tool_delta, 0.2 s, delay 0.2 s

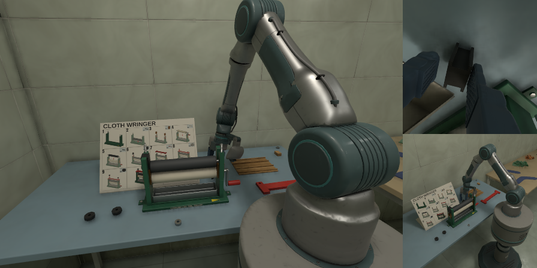R 56 437 756, -18 98 -13, 56 0 -83, 39. Base. Camera 481, -1 33 95, 100 2 0

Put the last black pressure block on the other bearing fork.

R501498503500500500500
